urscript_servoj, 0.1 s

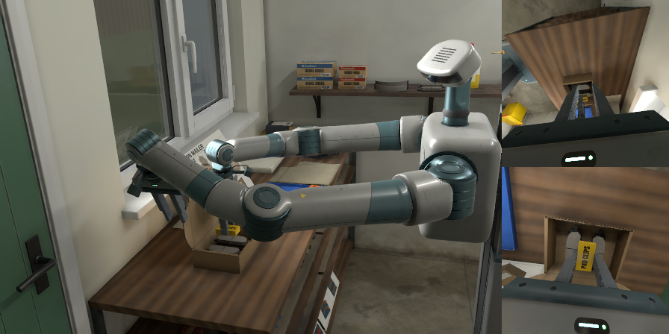R joints 84 2 -77 60 78 -98 58, 713 38 95, -1 0 -100, 2 100 0, 38. L joints 89 32 -62 53 97 -103 -67, 764 272 245, -1 -42 -91, 100 -2 0, 35. Torso joints 645. Base. Camera 167 1353 821, 31 -89 -34, -95 -31 -6
servoj([1.4585, 0.0382, -1.3430, 1.0509, 1.3626, -1.7108, 1.0082]) # right
rq_move(179) # right
servoj([1.5608, 0.5653, -1.0887, 0.9268, 1.6927, -1.7890, -1.1663]) # left
rq_move(186) # left
set_torso([0.645])
set_base([0.000, 0.000, 0.0000])

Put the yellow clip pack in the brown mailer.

servoj([1.4652, -0.0542, -1.3425, 0.9404, 1.3416, -1.6909, 0.9899]) # right
rq_move(198) # right
servoj([1.5610, 0.5641, -1.0889, 0.9279, 1.6926, -1.7888, -1.1641]) # left
set_base([0.000, 0.000, -0.0003])
